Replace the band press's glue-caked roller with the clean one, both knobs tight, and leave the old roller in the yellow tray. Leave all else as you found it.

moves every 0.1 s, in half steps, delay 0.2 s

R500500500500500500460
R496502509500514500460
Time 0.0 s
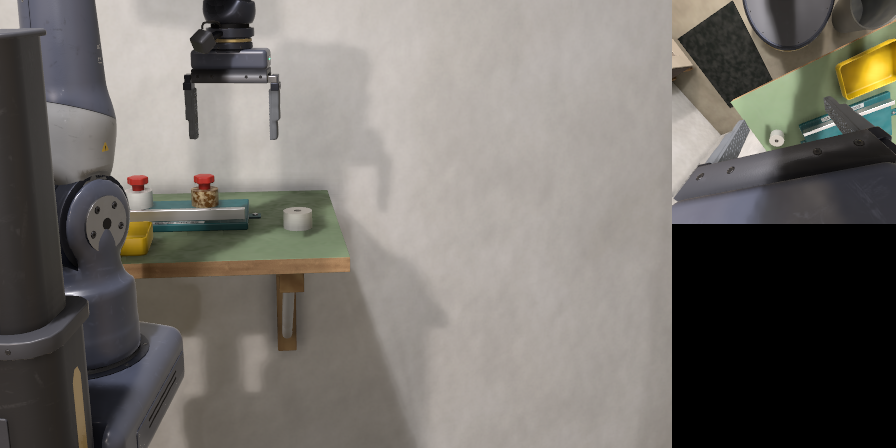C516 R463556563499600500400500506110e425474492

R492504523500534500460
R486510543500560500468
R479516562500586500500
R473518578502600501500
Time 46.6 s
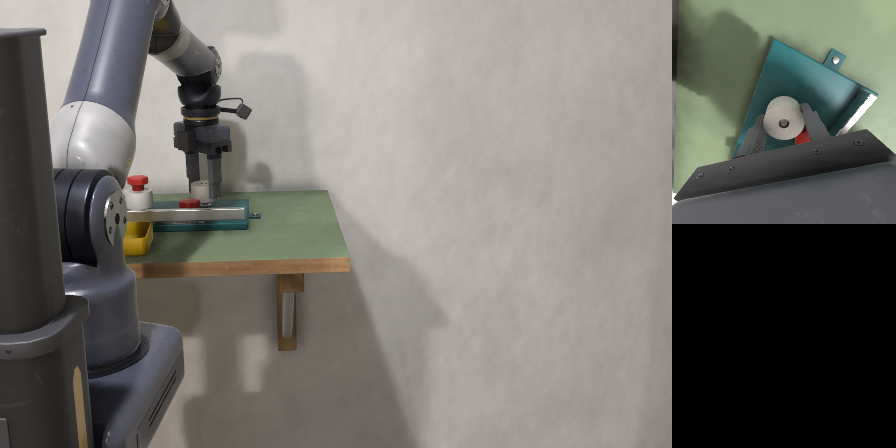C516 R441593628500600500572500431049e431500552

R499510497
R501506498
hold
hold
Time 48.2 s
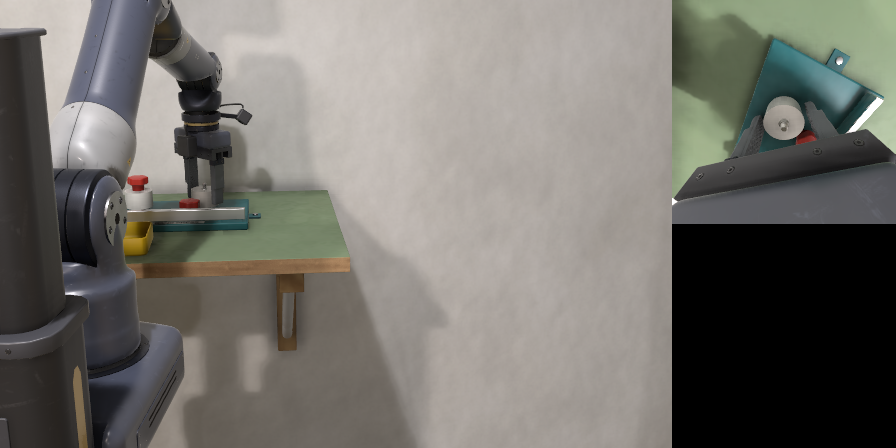C516 R441595628500600500572500431061e431500552

R491456473500486500500
R483472456500476500500
R481494448500470500500
R484508451500472500500
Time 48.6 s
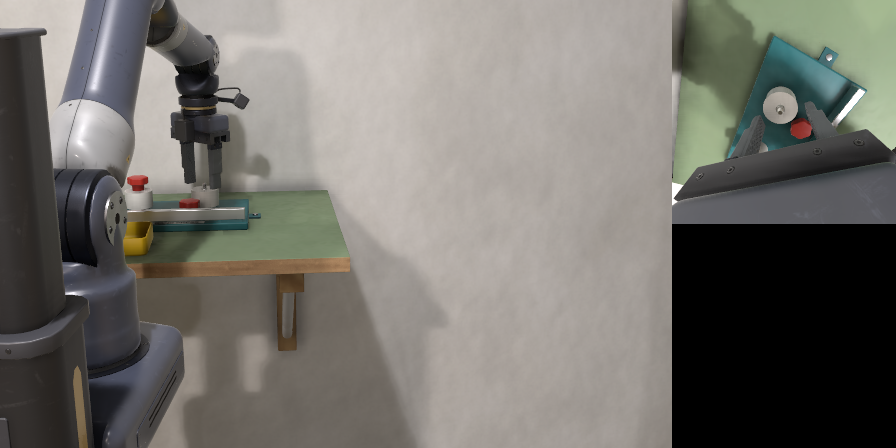C516 R439586624500600500577500436061e430494545

R488510464500480500500
R494506480499490502500
hold
R501500498500500500500
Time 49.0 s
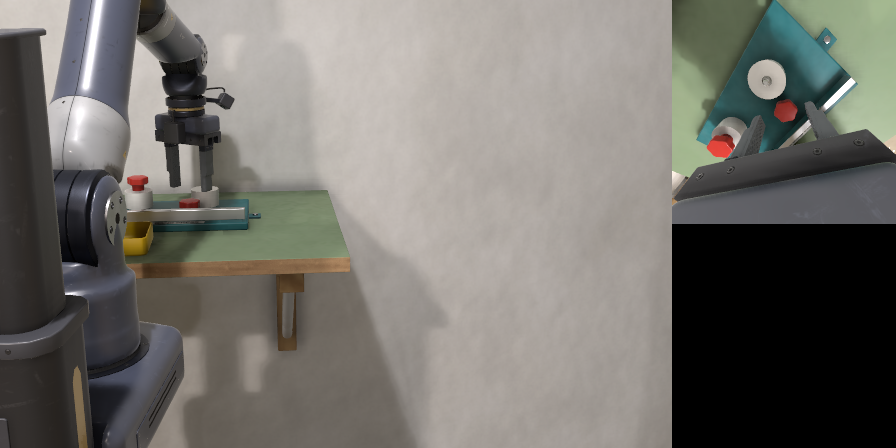C516 R436588615500600500587500451061e429490540

hold
R501504498500500500485
R501520498
R501536498
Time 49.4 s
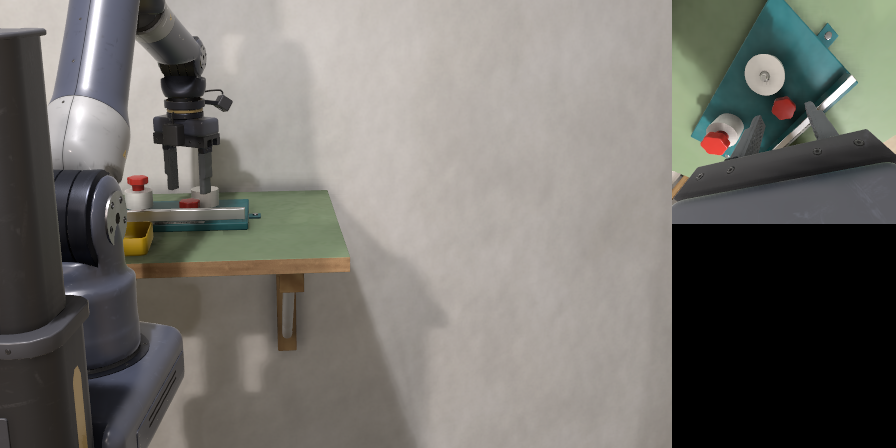C516 R436588615500600500588500452061e429490540

R498540499
R498532499
R499516497
hold
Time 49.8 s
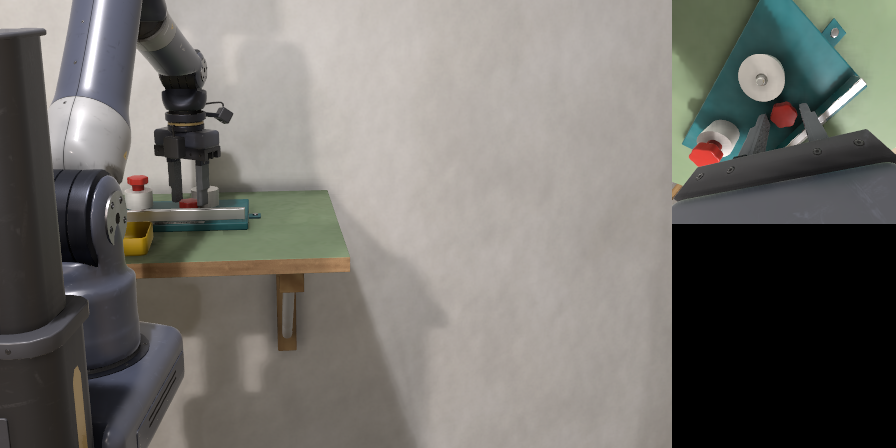C516 R436595615500600500588500452046e429492544

hold
R501498498500500500460
R501498498500500500460
R501498498500500500460
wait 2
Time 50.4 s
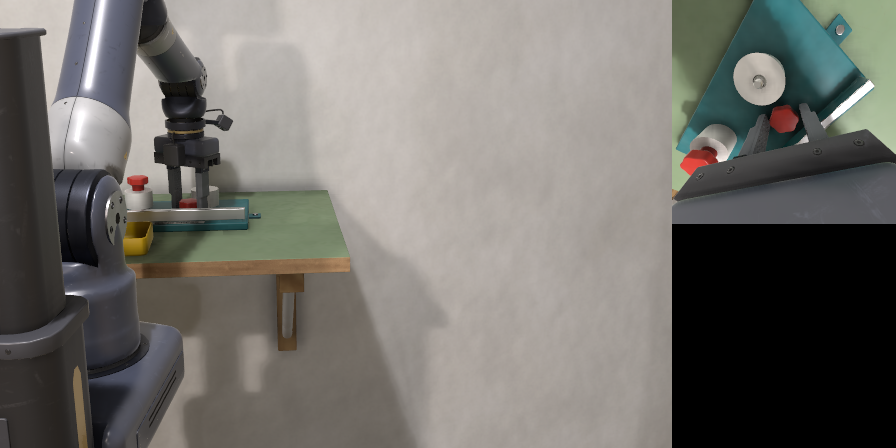C516 R436597614500600500588500452045e429493544

R501500498500500500460
hold
hold
hold
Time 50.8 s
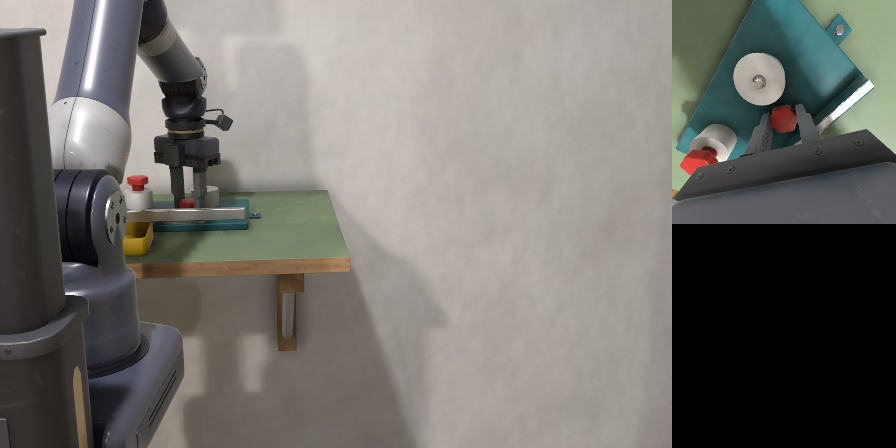C516 R436597614500600500588500452034e429493544

R501486498
R500466500
R503448507500498500500
R507436514500494500500
R514444530500490500500
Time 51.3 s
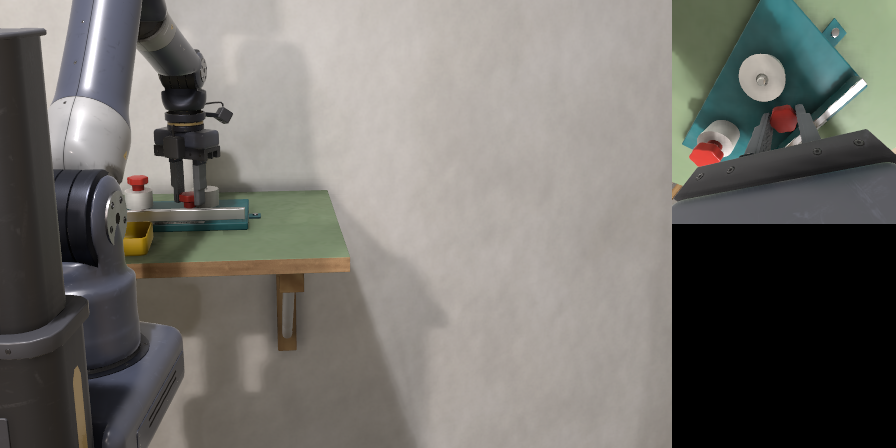C516 R436591615500600500588500452034e429491542

R518468545500484500500
R521494549500484500500
R516510541500486500500
R510512528503490499500
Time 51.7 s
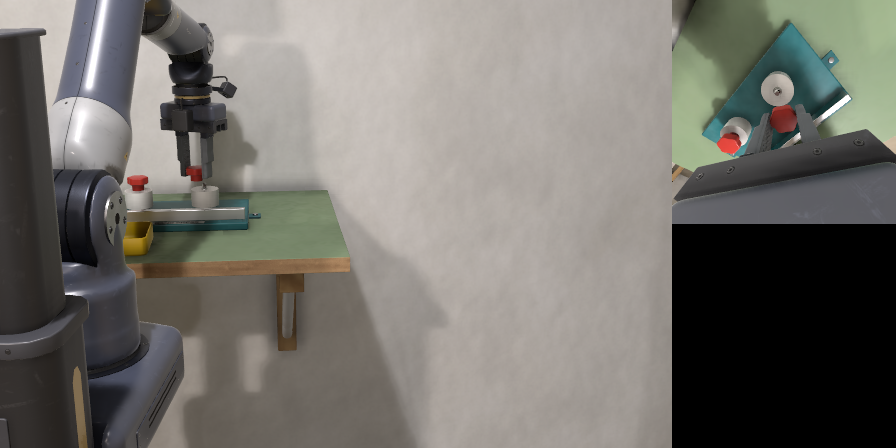C516 R440583624500600499592500461034e430494546

hold
hold
R499498497500500500500
hold
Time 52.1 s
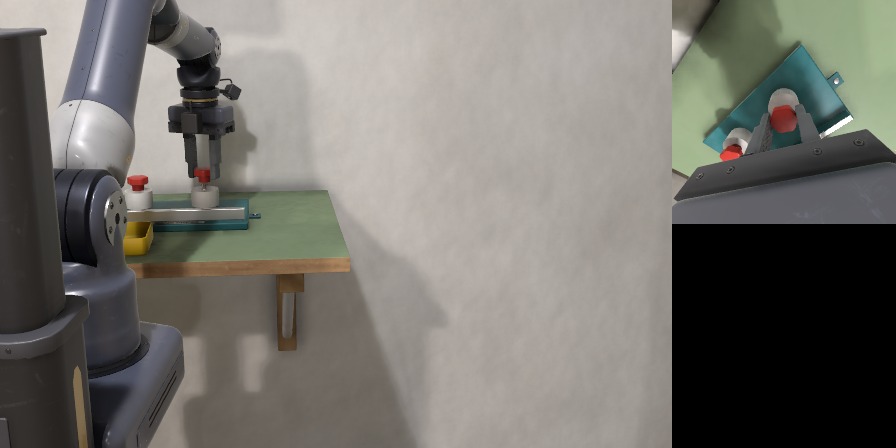C516 R441585628500600500594500465034e431497549

hold
hold
R499502497
R499506497
R499508497
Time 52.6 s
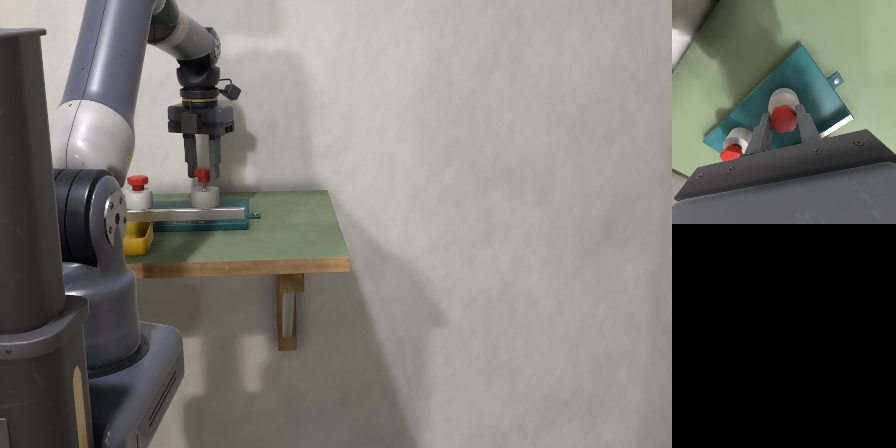C516 R441585628500600500594500465034e431497549

R501508498
R501506498
R499504497
hold
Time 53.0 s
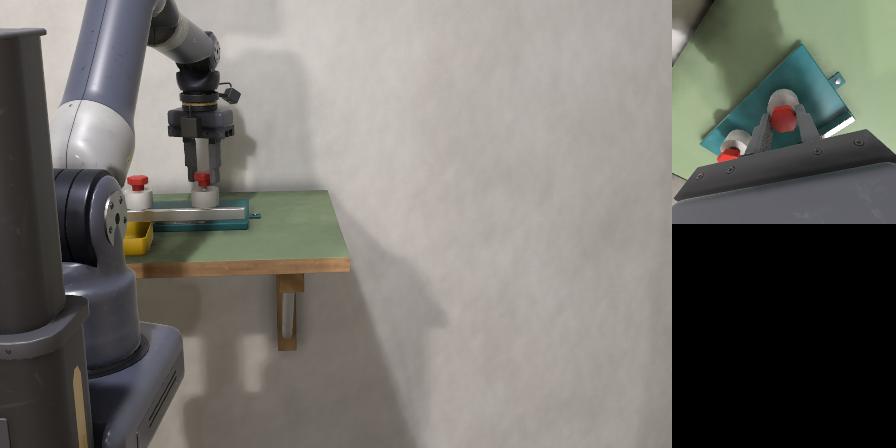C516 R441587628500600500594500465034e431498550

hold
R498502499499520502500
R498502499499544502500
R498502499500576500500
R498502499502600501500
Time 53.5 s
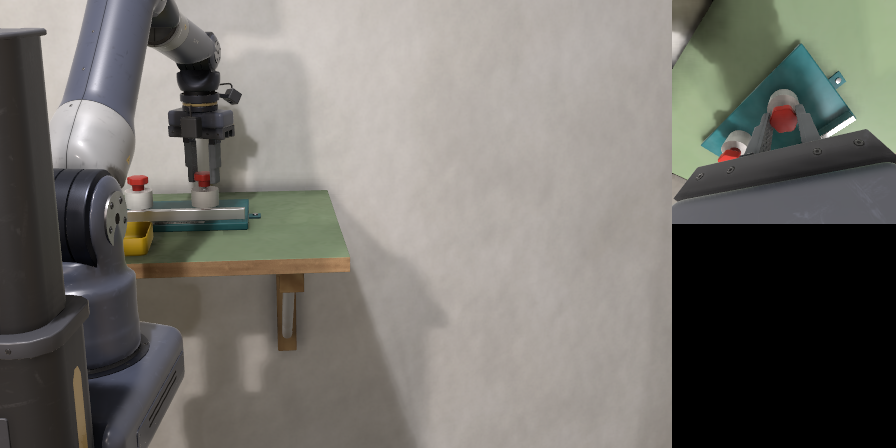C516 R441587628500600500590500456034e431498550

R498502499502614501500
R500502500502618501500
R500502500502616501500
R499502502502616501500
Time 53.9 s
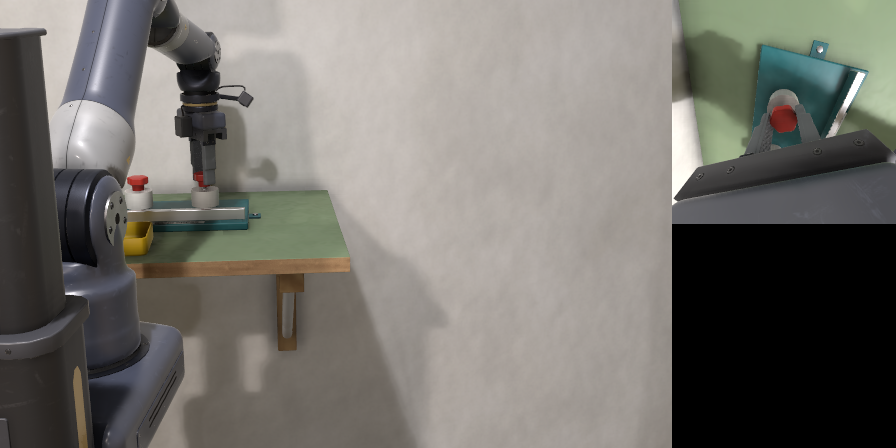C516 R441587628500600500536499407034e431498550

R499502502502618501500
R499502502503618499500
R500502500503616499500
R502502501503618499500
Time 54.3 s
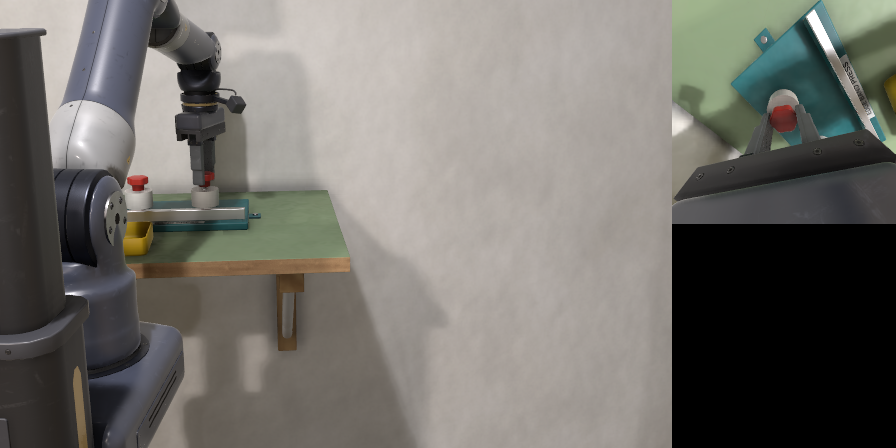C516 R441587628500600499452499412034e431498550

R502502501503618499500
R502502501503618499500
R502502501501616498500
R502502501501616498500
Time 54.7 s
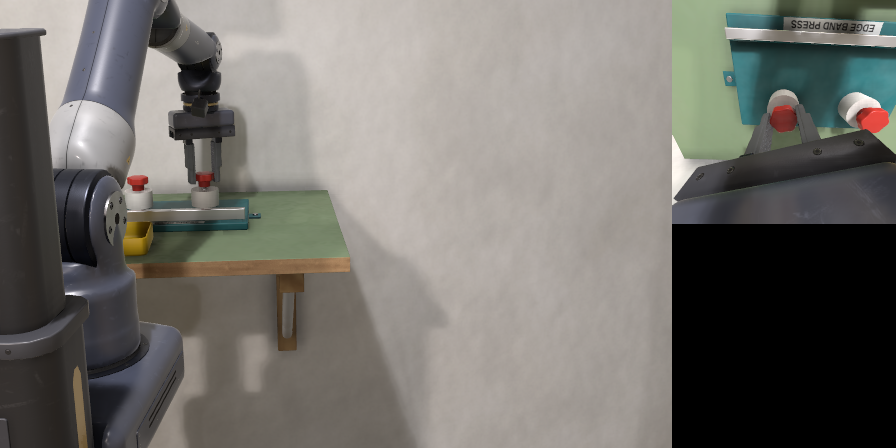C516 R441587628499600499400499491034e431498550

R503502499501618498500
R503502499501618498500
R503502499501618498500
R503502499501618498500
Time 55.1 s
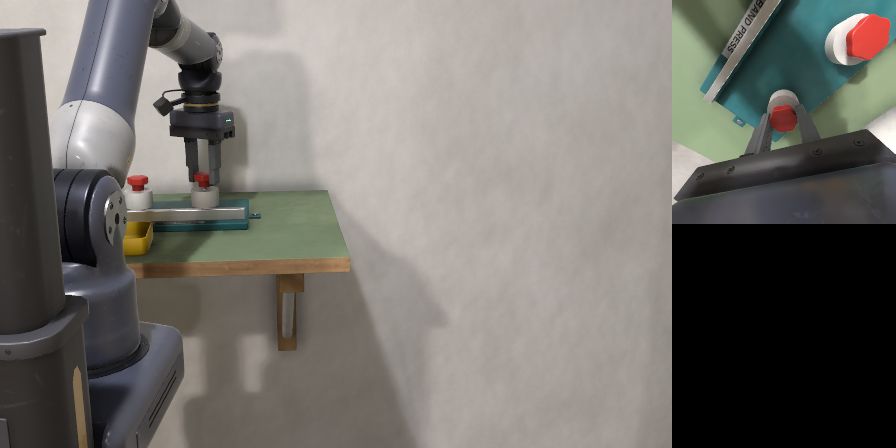C516 R441587628499600500421499561034e431498550

R501502498499618497500
R501502498499618497500
R501502498500618500500
R501502498500616500500
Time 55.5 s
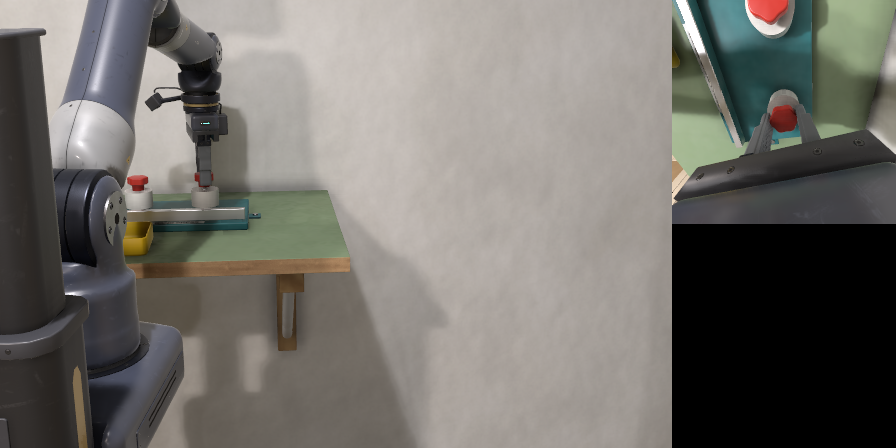C516 R441587628500600500496500600034e431498550

R501502498500618500500
R499502497500616500500
R499502497500618500500
R499502497500610500500
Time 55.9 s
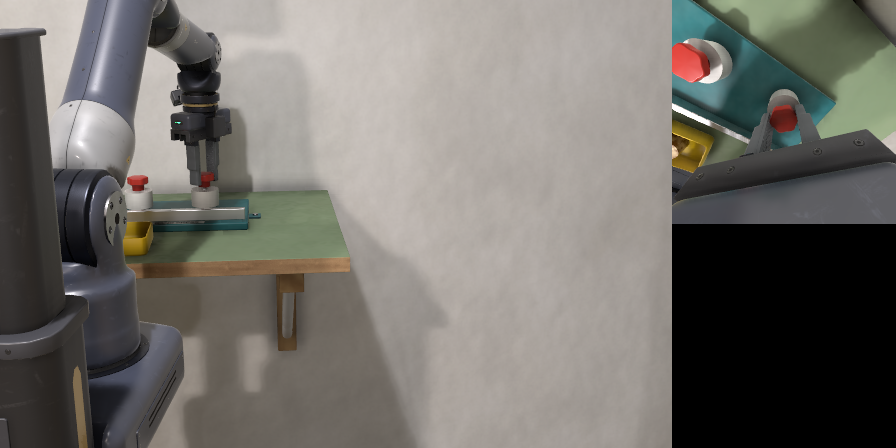C516 R441587628500600500574500568034e431498550

R499502497500570500500
hold
hold
hold
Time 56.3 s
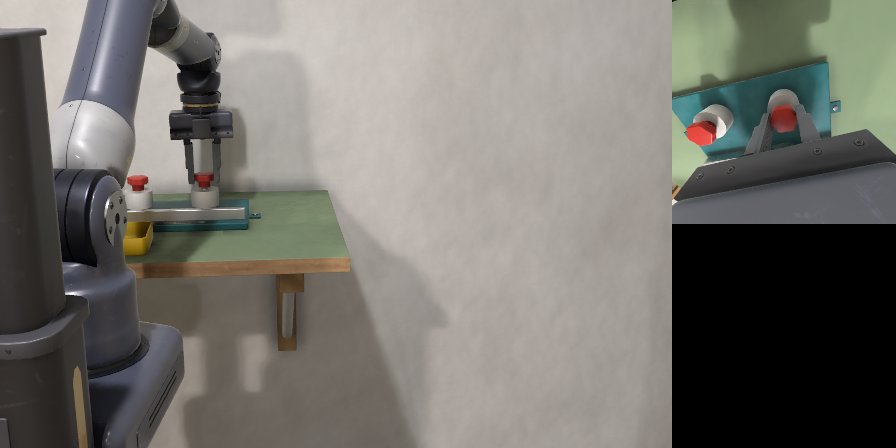C516 R441587628500600500599500511034e431498550

R501502498500490500510
R500502500500472500509
R500502500500436500500
R501498498500402500500
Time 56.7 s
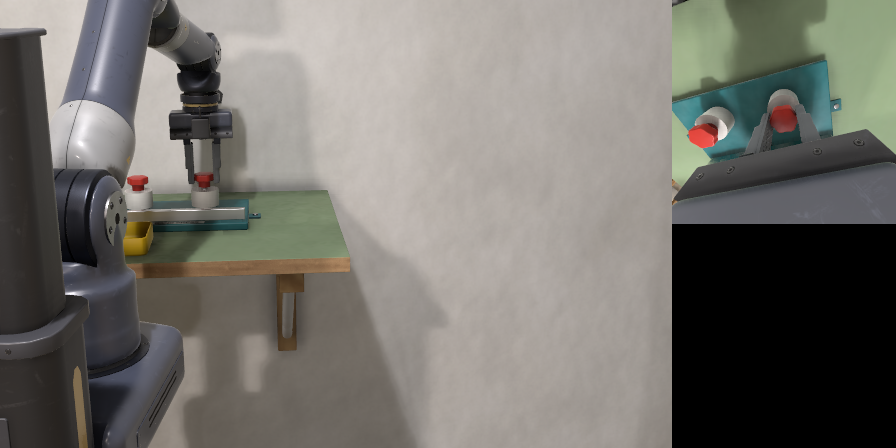C516 R441587628500600500599500517041e431498550

R501498498500388500500
R501498498500384500500
R501498498500384500500
R499498497500384500500
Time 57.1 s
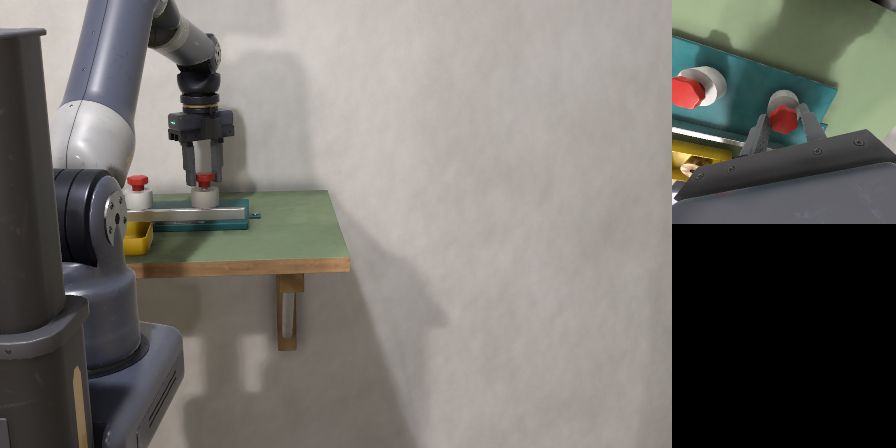C516 R441588628500600500563500578043e431498550

R499498497500384500500
R501498498500384500500
R501498498500382500500
R501498498498384499500
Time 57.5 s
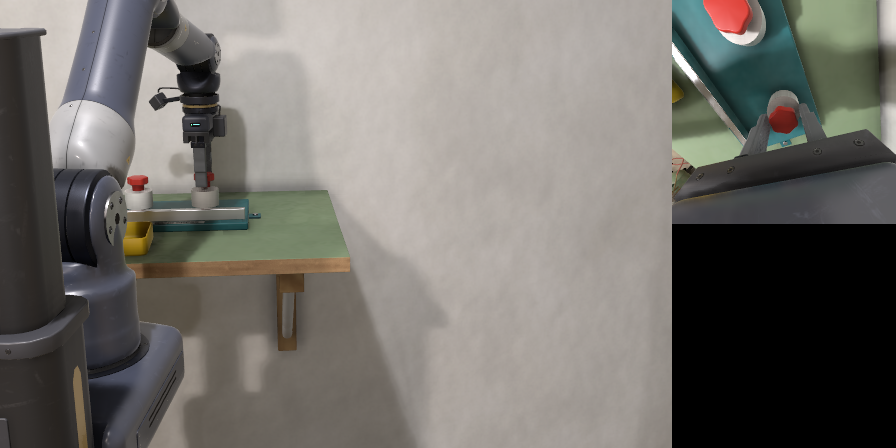C516 R441588628500600500480500598043e431498550

R499498497498384499500
R499498497500384500500
R501498498500384500500
R501498498500384500500
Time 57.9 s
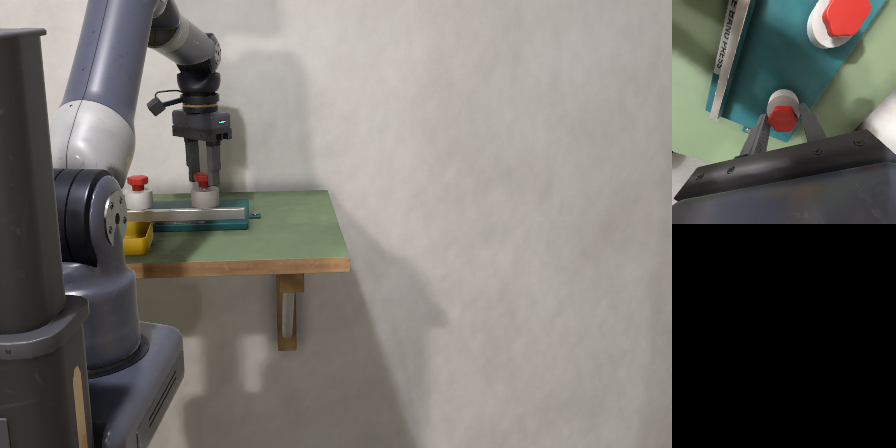C516 R441587628500600500412500547043e431498550

R501498498498382499500
R501498498498382499500
R499500497500384500500
R499500497500386500500
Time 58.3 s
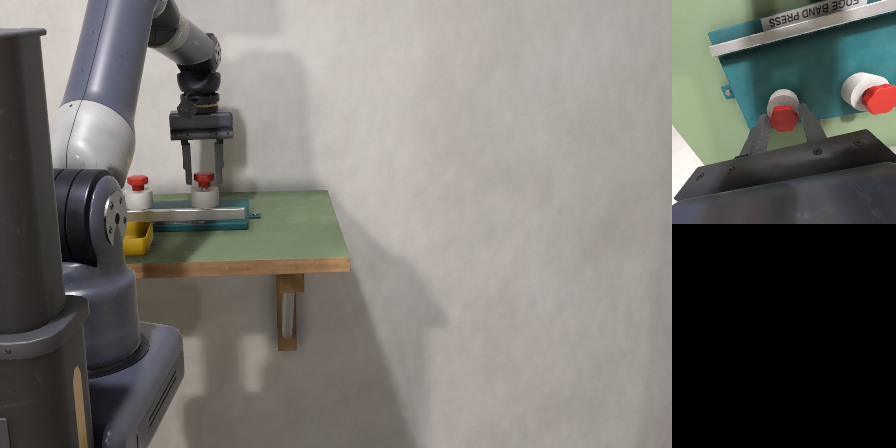C516 R441587628500600500407500462043e431498550

R501498498500384500500
R501498498500384500500
R502498497500382500500
R501498498500392500500
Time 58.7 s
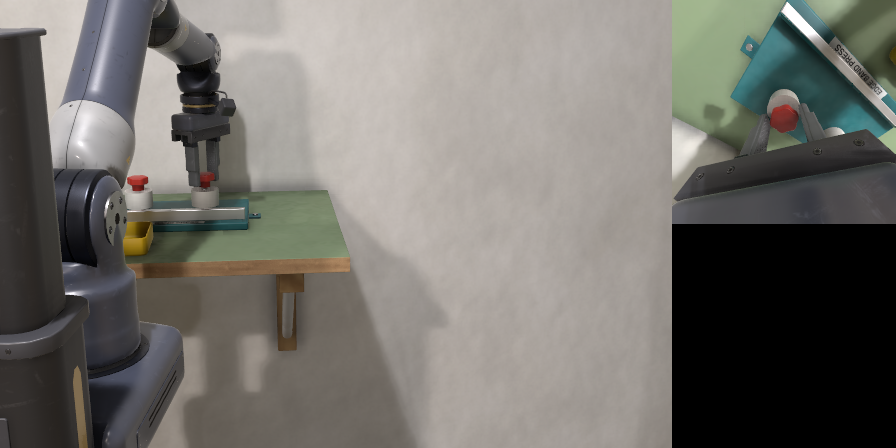C516 R441587628500600500469500405043e431498550

R501498498500432500500
R499498497500476500500
R499498497500496500500
hold
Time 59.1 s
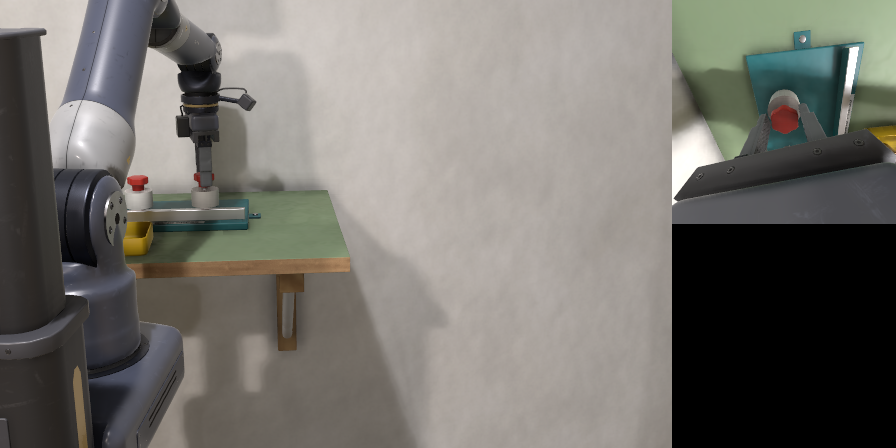C516 R441587628500600500531500405043e431498550

R501498498500502500460
R501498498500512500460
R501498498500528500461
R500500500500564500500
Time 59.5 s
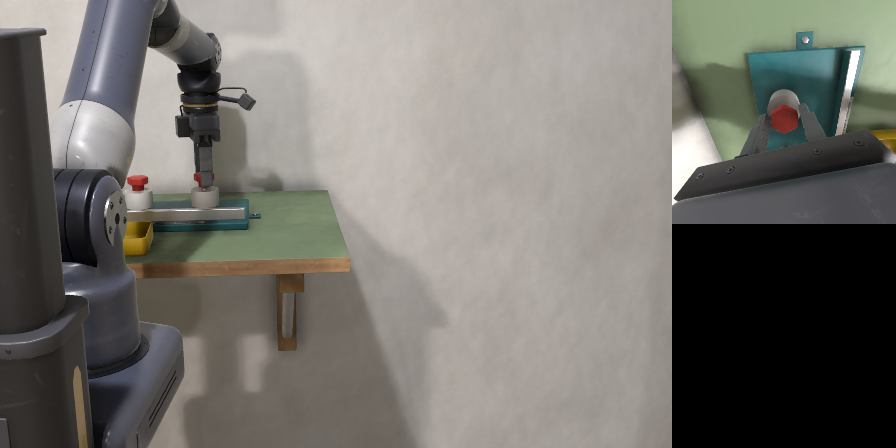C516 R441587628500600500530500405035e431498550

R500500500500598500500
R500500500503614499500
R500500500503618499500
R500500500500616500500
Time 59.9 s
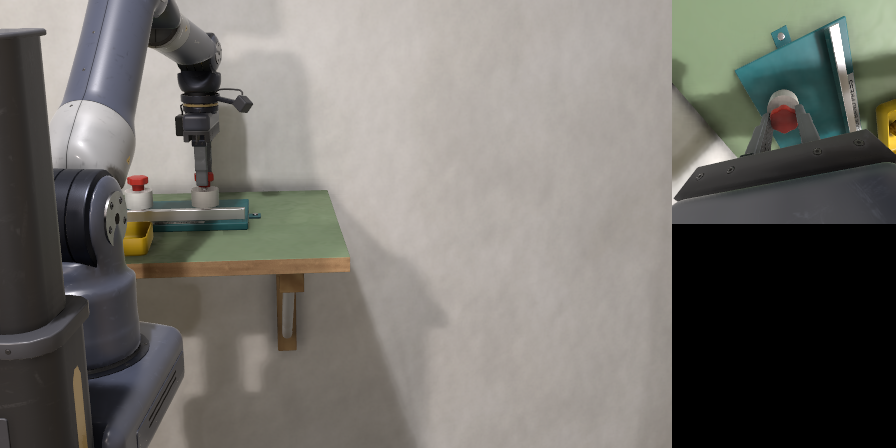C516 R441587628500600500475500403034e431498550

R500500500502618501500
R500500500503616499500
R500500500501618498500
R500500500501618498500
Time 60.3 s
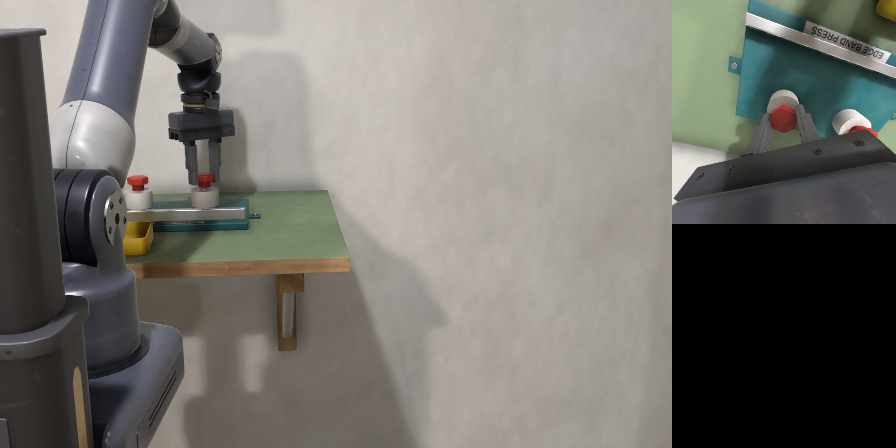C516 R441587628500600499406500467034e431498550

R500500500503618499500
R500500500501616498500
R500500500501618498500
R500500500501616498500
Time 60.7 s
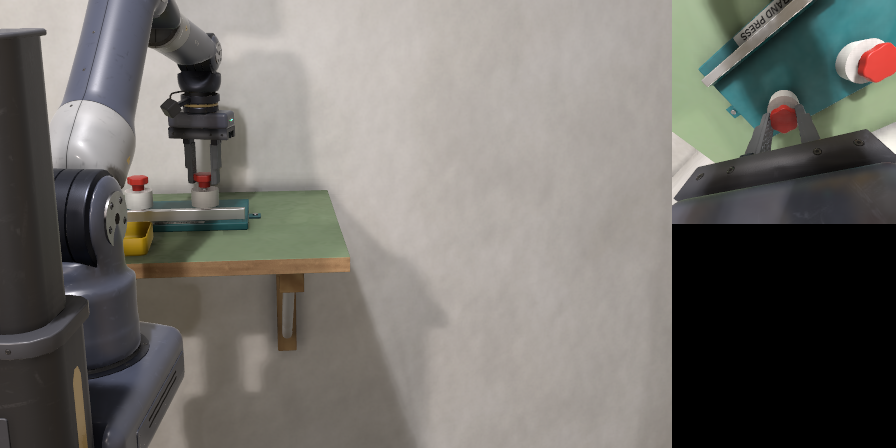C516 R441587628499600499409500542034e431498550

R501500498501616498500
R501500498501618498500
R501500498501618498500
R501500498501616498500
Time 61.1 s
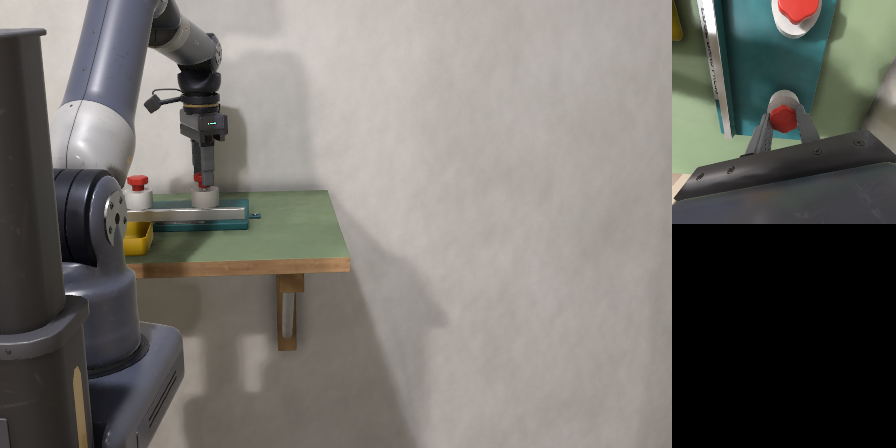C516 R441587628499600500475500597034e431498550

R501500498501614498500
R501500498501616498500
R501500498500618500500
R501500498500618500500
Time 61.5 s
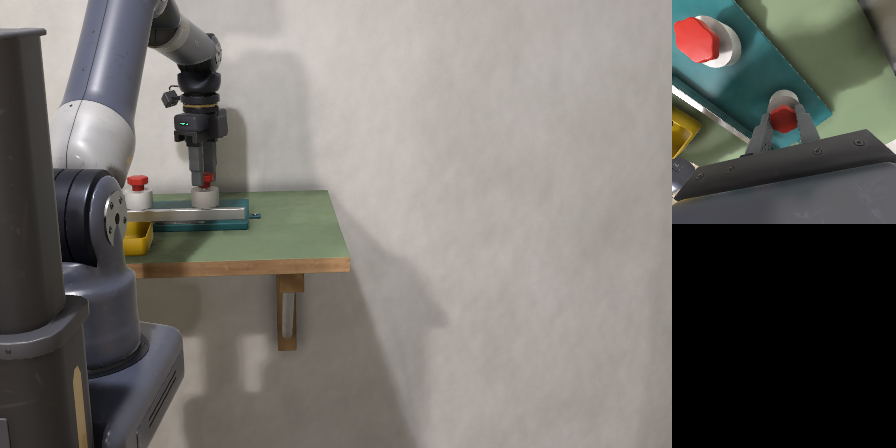C516 R441587628500600500557500582034e431498550

R501500498500608500500
R501500498500570500500
hold
hold
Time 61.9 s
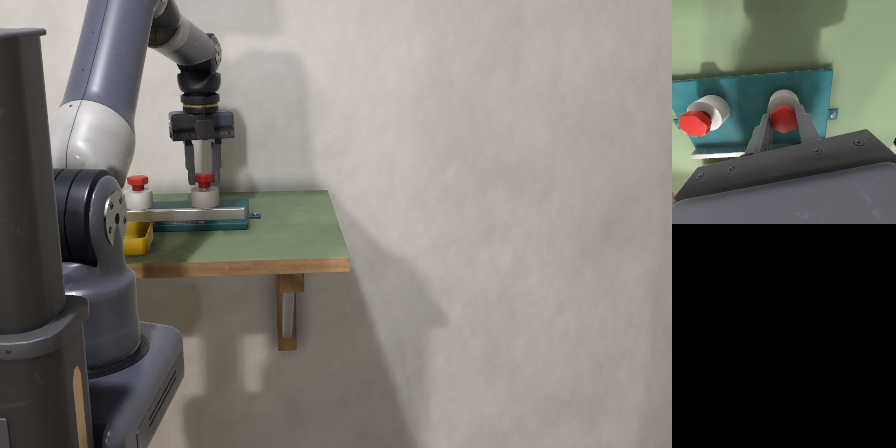C516 R441587628500600500599500512034e431498550

hold
R501500498500488500510
R501500498500472500500
R501500498500436500500
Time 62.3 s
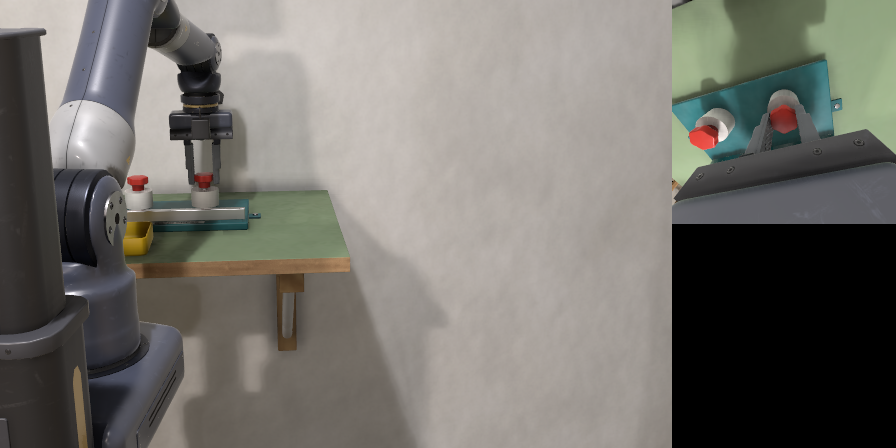C516 R441587628500600500599500511034e431498550

R501498498500402500500
R499498497500386500500
R499498497500384500500
R501498498500384500500
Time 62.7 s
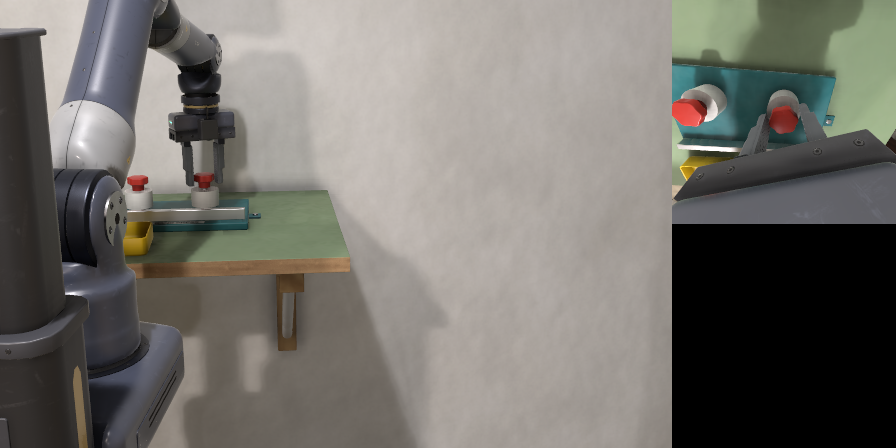C516 R441588628500600500578500562044e431498550

R501498498500384500500
R501498498500386500500
R499498497500384500500
R499498497500384500500
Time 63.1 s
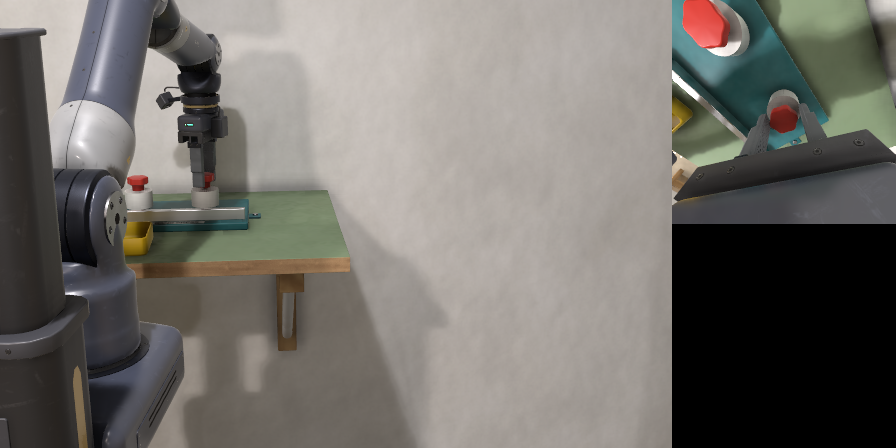C516 R441588628500600500492500600044e431498550

R501498498500384500500
R501498498500384500500
R501498498500384500500
R499498497500384500500
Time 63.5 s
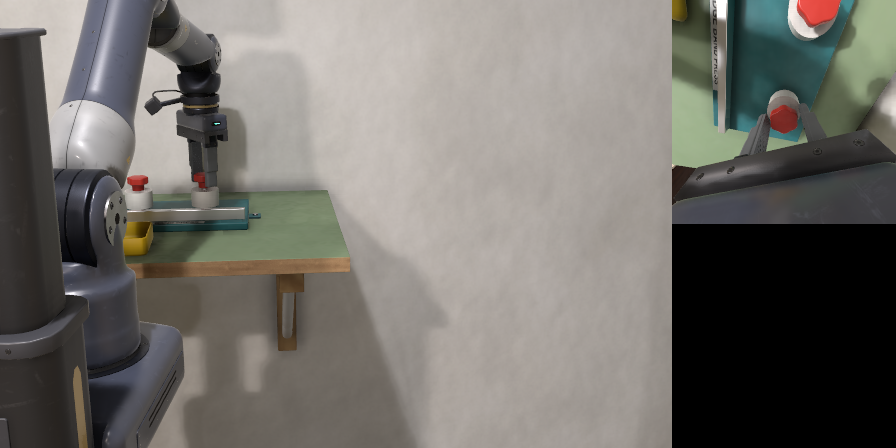C516 R441588628500600500425500567044e431498550

R501498498498384499500
R501498498498382499500
R500498500500384500500
R499498497500384500500
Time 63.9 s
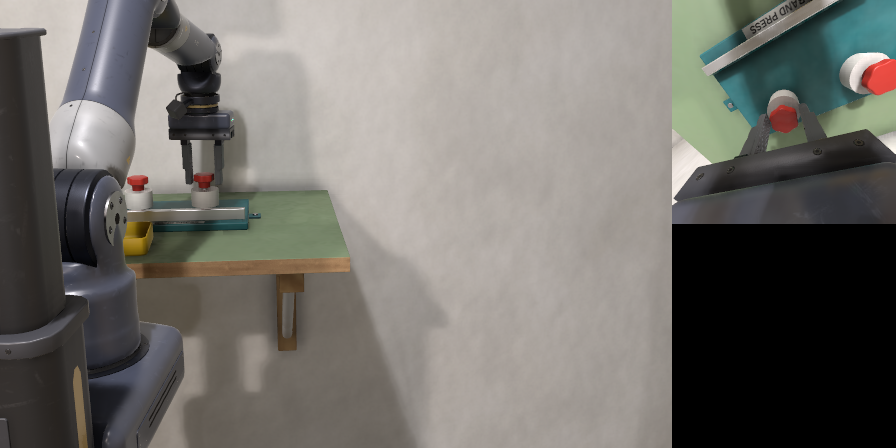C516 R441588628500600499403500474044e431498550

R499500497500384500500
R501500498500384500500
R501498498500384500500
R501498498500382500500
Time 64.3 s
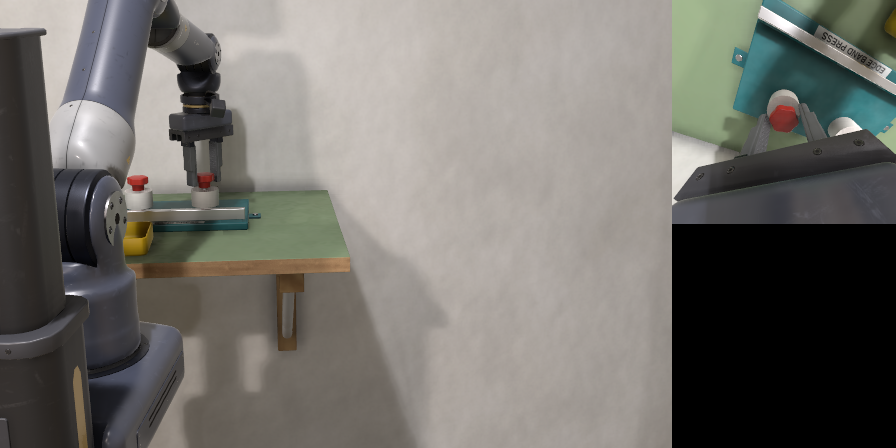C516 R441588628500600500448500415044e431498550

R499498497500394500500
R501498498500432500500
R501498498
hold
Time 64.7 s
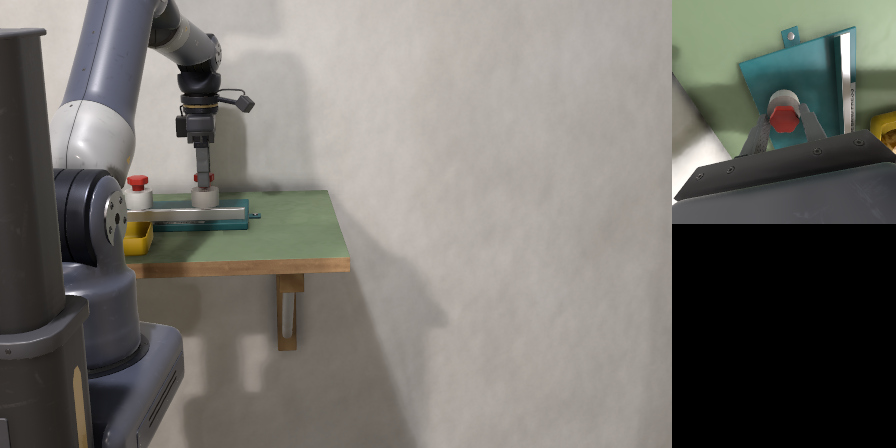C516 R441588628500600500526500403044e431498550

hold
R499498497500512500460
R499498497500528500460
R499498497500564500460
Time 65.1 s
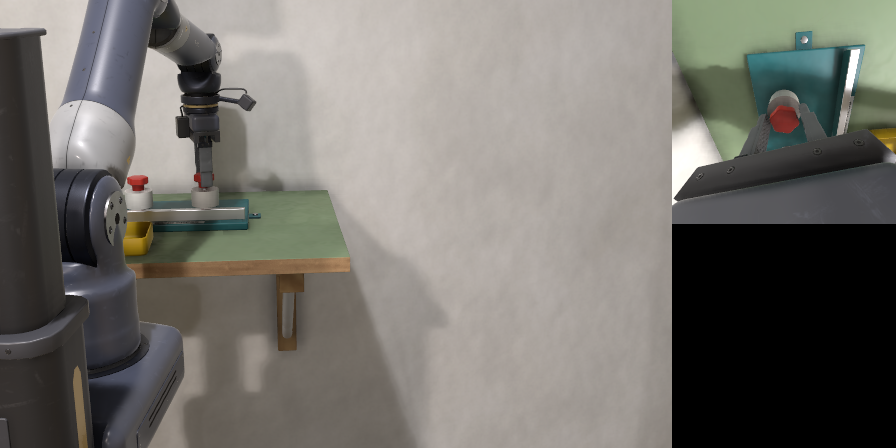C516 R441588628500600500526500404042e431498550

R501498498502598501465
R501498498502614501500
R501498498500616500500
R501500498501616498500
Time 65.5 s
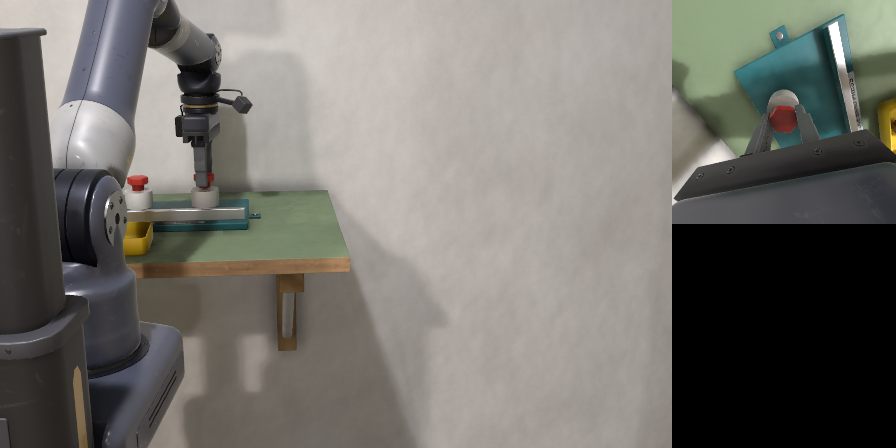C516 R441588628500600500464500407034e431498550

R501500498501618498500
R501500498500618500500
R501500498501618498500
R501500498501618498500
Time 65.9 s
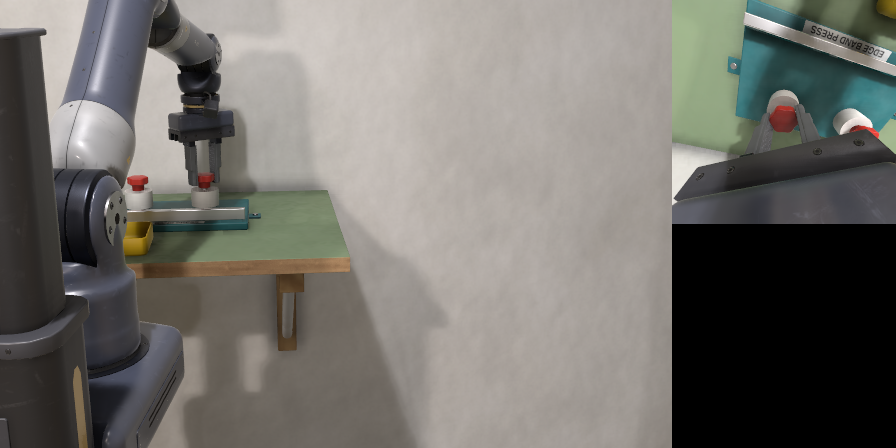C516 R441588628500600500409499458034e431498550

R501500498501616498500
R501500498501614498500
R501500498501616498500
R501500498501618498500
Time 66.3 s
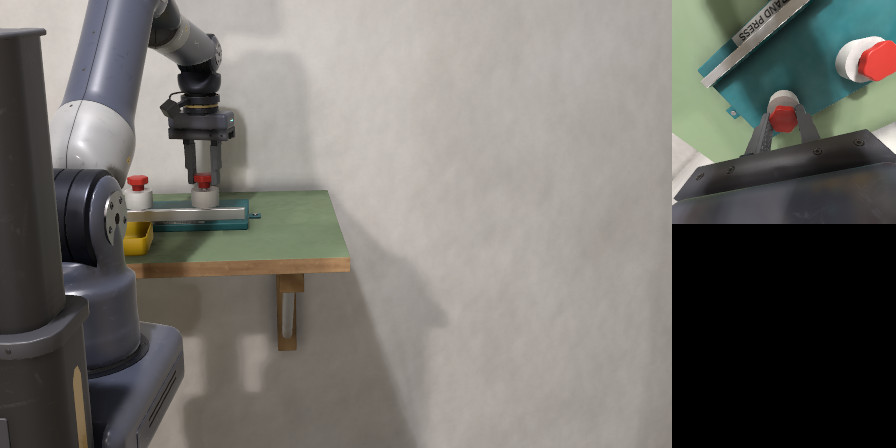C516 R441588628500600500410500543034e431498550

R501500498501616498500
R501500498501614498500
R501500498501616498500
R501500498501616498500
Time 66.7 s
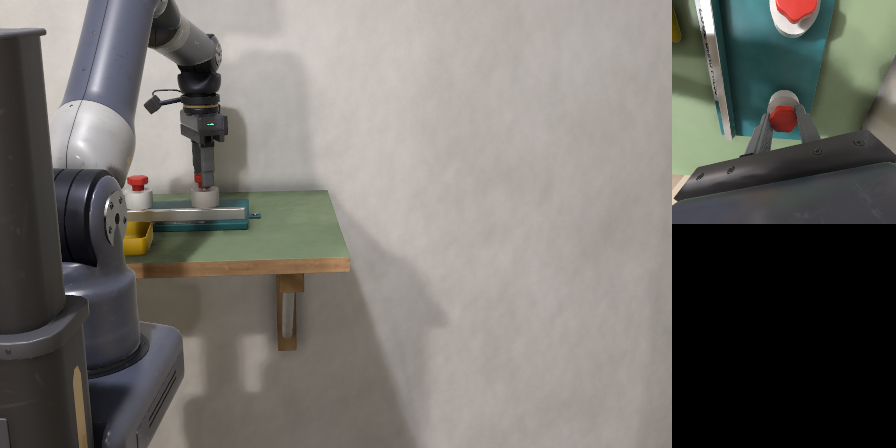C516 R441588628500600500475500597034e431498550

R501500498500618500500
R501500498500616500500
R501500498501618498500
R501500498501616498500
